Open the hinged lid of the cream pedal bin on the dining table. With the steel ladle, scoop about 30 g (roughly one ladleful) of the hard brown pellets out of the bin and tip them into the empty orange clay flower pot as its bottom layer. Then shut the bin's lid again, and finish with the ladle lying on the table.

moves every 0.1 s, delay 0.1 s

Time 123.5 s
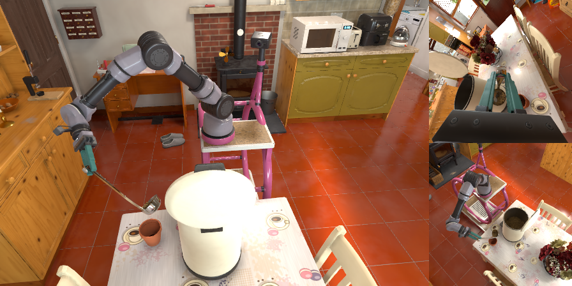C536 R395653419540546420431572507019e450570494

R493553507500504498500
R491552507500503496500
R485547506499502491500
R479542507498501485500
R478537507497500483500
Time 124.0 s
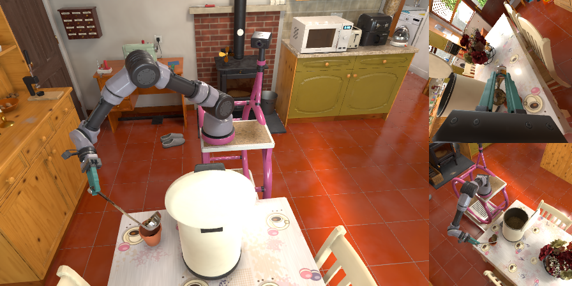C536 R389680422539541418439578510019e436585489

R480532506497500483500
R483528505497501485500
R484527505498501485500
R486527504498500485500
R488527504497500485500
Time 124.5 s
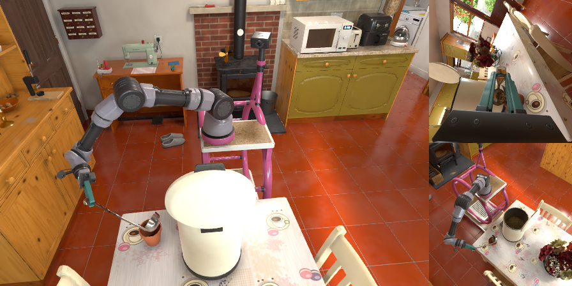C536 R379697425549525416464593506019e417611492

R489527504497501485500
R490527504498501485500
R491528503498500485500
R493528503497500485500
R494528503497501485500
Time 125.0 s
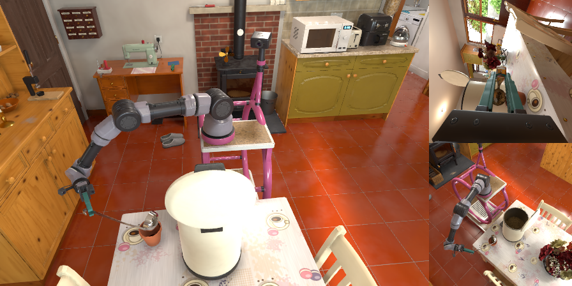C536 R373712426553509416487599502019e408638497

R495528503498501485500
R497527502498501485500
R498526502498500486500
R498520502498500489500
R499513502498501492500
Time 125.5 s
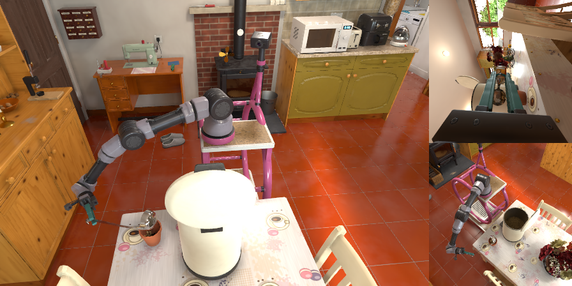C536 R370728427553490416515599498019e406667501

R501505501499501496500
hold
R501498500
hold
hold
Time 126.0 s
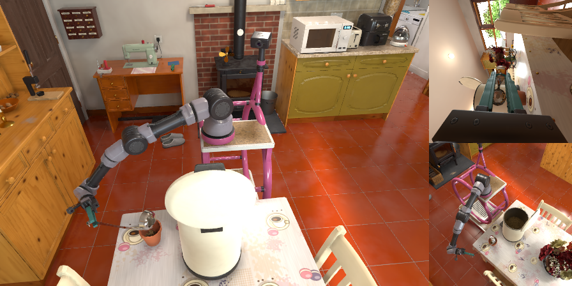C536 R370731427552487416519598497019e407675503

hold
hold
hold
hold
hold
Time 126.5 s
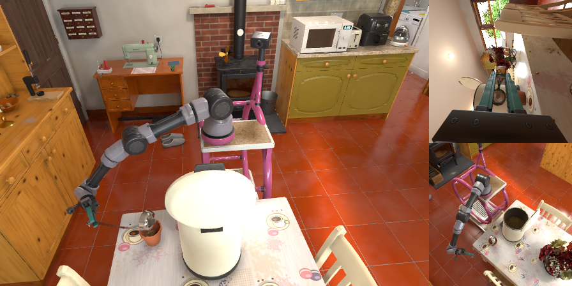C536 R370731427552487416519598497019e407675503

hold
hold
hold
hold
hold
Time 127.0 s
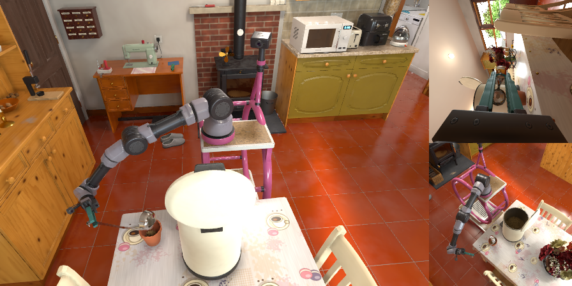C536 R370731427552487416519598497019e407675503

hold
hold
hold
hold
hold
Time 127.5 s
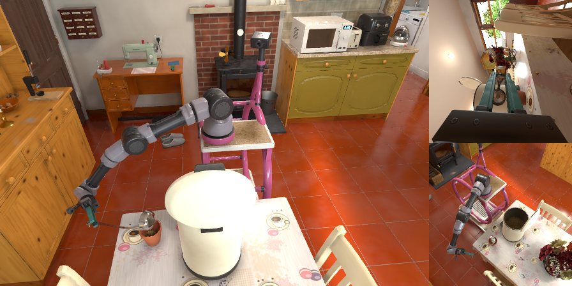C536 R370731427552487416519598497019e407675503

hold
hold
hold
hold
hold
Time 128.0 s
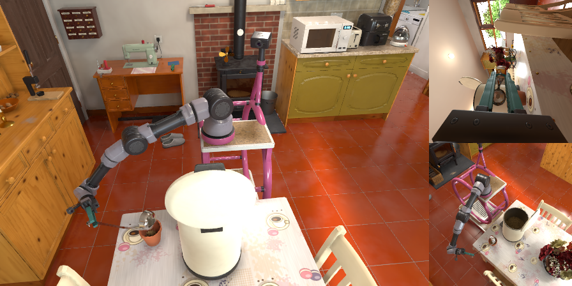C536 R370731427552487416519598497019e407675503

hold
hold
hold
hold
hold
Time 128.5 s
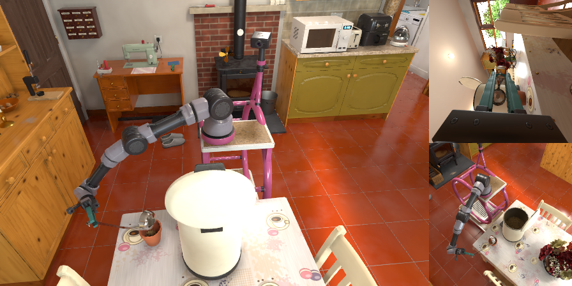C536 R370731427552487416519598497019e407675503

hold
hold
hold
hold
hold
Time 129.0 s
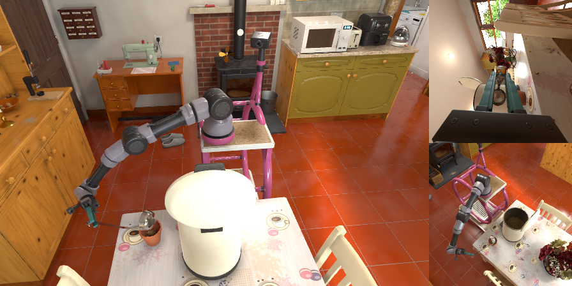C536 R370731427552487416519598497019e407675503

hold
hold
hold
hold
hold
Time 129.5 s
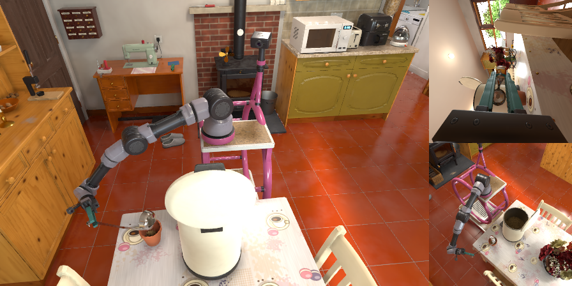C536 R370731427552487416519598497019e407675503

hold
hold
hold
hold
hold
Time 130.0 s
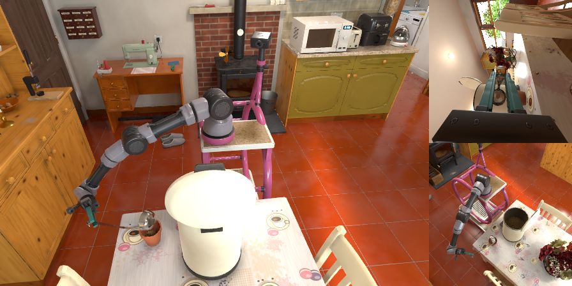C536 R370731427552487416519598497019e407675503

hold
hold
hold
hold
hold
